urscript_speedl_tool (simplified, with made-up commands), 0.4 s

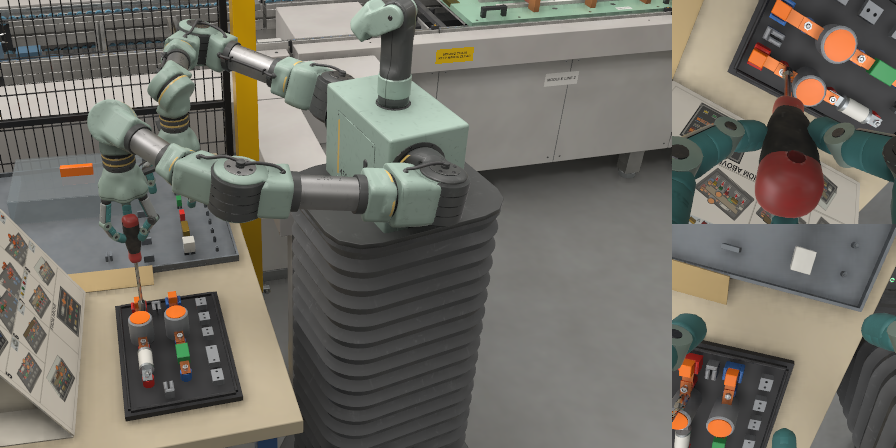R -314 948 1546, 0 100 0, 100 0 1, 103, tips 0 -60 146, 52 30 147, -51 30 147. L -378 919 1332, 1 100 0, 96 -1 -27, 25, tips 0 25 146, 17 -10 147, -15 -8 146. Base. Camera 2027, 1 56 83, 100 -3 0

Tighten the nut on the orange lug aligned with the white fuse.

right: speedl(in_tool([0.000, 0.000, 0.000, 0.00, 0.00, 0.00]), a=5)
right: rq_move(69)
right: set_thumb([0.000, 0.000, 0.000])
right: set_index([0.000, 0.000, 0.000])
right: set_middle([0.000, 0.000, 0.000])
left: speedl(in_tool([-0.001, -0.001, 0.002, 0.01, 0.00, -0.02]), a=5)
left: rq_move(237)
left: set_thumb([0.000, 0.019, 0.015])
left: set_index([0.020, -0.007, 0.018])
left: set_middle([-0.018, -0.013, 0.014])
set_base([0.000, 0.000, 0.000])
